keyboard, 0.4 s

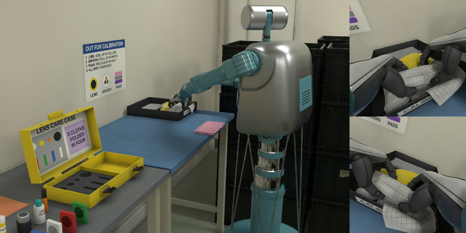R 55 594 2465, -20 92 -35, -90 -3 43, 34, tips 15 22 125, 21 71 125, 4 72 125. L 28 594 2411, 21 83 51, 90 4 -43, 39, tips 13 -20 124, 21 -74 125, 4 -75 125. Base. Camera 1462, 0 26 97, 100 -1 0

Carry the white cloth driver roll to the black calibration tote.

R> d2 f7 s1 x15 L> d2 f8 s1 x15
